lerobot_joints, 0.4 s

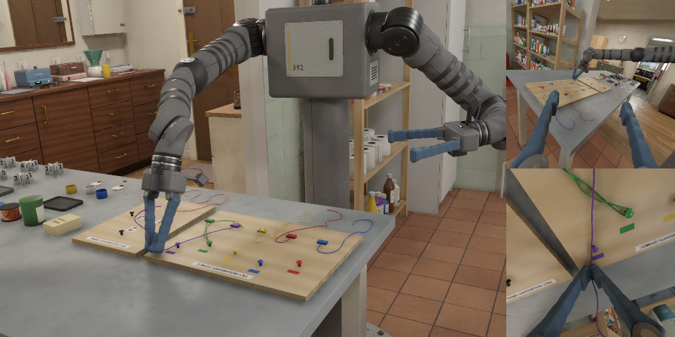R joints 78 6 -94 35 -125 66 35, 796 -112 31, 41 0 -91, 26 96 12, 0. L joints -33 39 31 118 -71 73 -95, 375 317 172, 53 -84 -7, -84 -54 9, 124. Camera 1582 539 487, -85 -44 -29, -44 89 -6
{"right_j1.pos": 77.7, "right_j2.pos": 5.7, "right_j3.pos": -94.3, "right_j4.pos": 35.1, "right_j5.pos": -125.1, "right_j6.pos": 66.3, "right_j7.pos": 34.5, "right_grip.pos": 0, "left_j1.pos": -33.3, "left_j2.pos": 38.9, "left_j3.pos": 30.6, "left_j4.pos": 117.6, "left_j5.pos": -71.1, "left_j6.pos": 72.8, "left_j7.pos": -95.4, "left_grip.pos": 100}

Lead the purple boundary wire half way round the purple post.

{"right_j1.pos": 77.7, "right_j2.pos": 3.5, "right_j3.pos": -96.3, "right_j4.pos": 35.1, "right_j5.pos": -123.6, "right_j6.pos": 61.2, "right_j7.pos": 13.1, "right_grip.pos": 0, "left_j1.pos": -33.3, "left_j2.pos": 38.9, "left_j3.pos": 30.6, "left_j4.pos": 117.6, "left_j5.pos": -71.1, "left_j6.pos": 72.8, "left_j7.pos": -95.4, "left_grip.pos": 100}
